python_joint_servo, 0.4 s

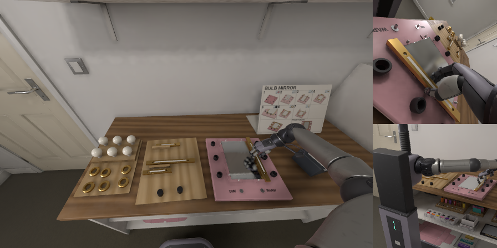R joints 98 68 62 62 -39 -80 -108, 468 -382 44, 4 1 -100, 1 100 1, 17, tips 13 24 105, 20 54 105, 6 53 106, -8 34 51. Torso joints 700. Base. Head -3 43. Camera 134 -7 599, 73 -4 -68, -5 -100 0
arm.servo_j([1.717, 1.193, 1.076, 1.089, -0.685, -1.395, -1.883])
arm.gripper.move(0.017)
arm.move_thumb(0.013, 0.024, 0.105)
arm.move_index(0.020, 0.054, 0.105)
arm.move_middle(0.006, 0.053, 0.106)
arm.move_ring(-0.008, 0.034, 0.051)
torso.move(0.700)
base.move(0.000, 0.000, 0.000)
head.move(-0.050, 0.749)

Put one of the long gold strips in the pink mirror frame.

arm.servo_j([1.713, 1.192, 1.075, 1.090, -0.684, -1.391, -1.886])
arm.move_index(0.020, 0.055, 0.105)
arm.move_middle(0.006, 0.054, 0.106)
